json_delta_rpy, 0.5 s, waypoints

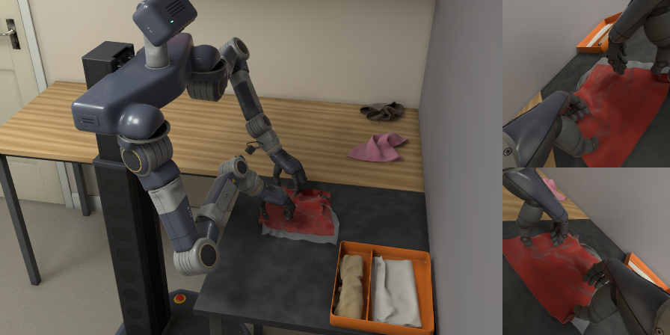R 339 91 46, 5 9 -99, 91 42 9, 47, tips 15 16 125, 21 78 125, 4 78 126, -13 78 122, -28 81 109. L 338 248 34, 6 -7 -100, -96 27 -7, 47, tips 15 -16 125, 21 -77 125, 4 -78 125, -12 -79 122, -27 -80 109. Base. Camera 689 -1295 1129, -25 81 -54, 96 29 -1

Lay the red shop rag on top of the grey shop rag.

{"right": {"position": {"x": 5.6, "y": -18.1, "z": -10.9}, "rotation": {"roll": -2.2, "pitch": 1.8, "yaw": -0.9}, "thumb": {"thumb_x": 0.2, "thumb_y": 0.0, "thumb_z": 0.1}, "index": {"index_x": 0.0, "index_y": -0.5, "index_z": -0.3}, "middle": {"middle_x": 0.0, "middle_y": -0.2, "middle_z": 0.0}, "ring": {"ring_x": 0.0, "ring_y": -0.2, "ring_z": 0.0}, "little": {"little_x": 0.2, "little_y": 0.3, "little_z": 0.0}}, "left": {"position": {"x": 6.8, "y": -2.3, "z": -4.8}, "rotation": {"roll": 0.9, "pitch": 1.7, "yaw": 1.4}, "grip": 0.48, "thumb": {"thumb_x": 0.2, "thumb_y": 0.1, "thumb_z": 0.0}, "index": {"index_x": 0.0, "index_y": 0.8, "index_z": 0.0}, "middle": {"middle_x": 0.0, "middle_y": -0.1, "middle_z": 0.0}, "ring": {"ring_x": 0.0, "ring_y": -0.4, "ring_z": 0.0}, "little": {"little_x": 0.0, "little_y": -0.3, "little_z": 0.0}}, "base": {"forward": 0.1, "left": 0.0, "turn_left": 0.0}}
